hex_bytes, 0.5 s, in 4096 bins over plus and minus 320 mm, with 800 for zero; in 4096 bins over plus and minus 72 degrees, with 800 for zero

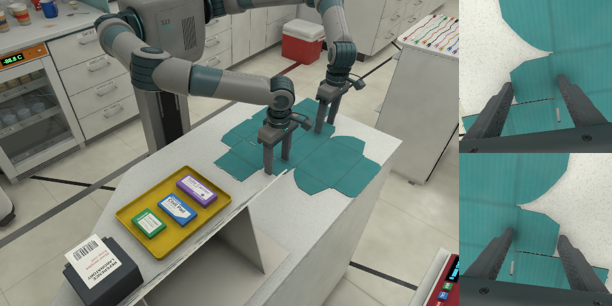R 133 703 729, 5 100 4, -70 7 -71, 70. L 321 703 919, -5 100 -4, -70 -6 -71, 70. Base. Camera 718, -1 67 74, 100 2 0

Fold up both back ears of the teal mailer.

8007E77B780487F7F97438018127B97FC8847F6743800800800
